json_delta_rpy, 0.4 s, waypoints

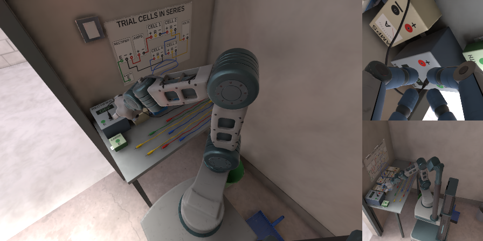R 554 59 181, 65 15 -74, -28 96 -5, 23, tips 0 -21 157, 21 0 157, 0 21 157, -22 0 158. Base. Head -34 50. Camera 4 120 696, 53 -36 -77, -56 -83 0

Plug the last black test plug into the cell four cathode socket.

{"arm": {"position": {"x": 0.3, "y": -106.6, "z": -8.7}, "rotation": {"roll": 12.6, "pitch": 14.3, "yaw": -33.8}, "grip": 0.15, "index": {"index_x": -0.3, "index_y": 0.0, "index_z": 0.3}, "middle": {"middle_x": 0.0, "middle_y": -0.2, "middle_z": 0.4}, "ring": {"ring_x": 0.3, "ring_y": 0.0, "ring_z": -0.1}}, "base": {"forward": -0.1, "left": 0.0, "turn_left": 0.0}}
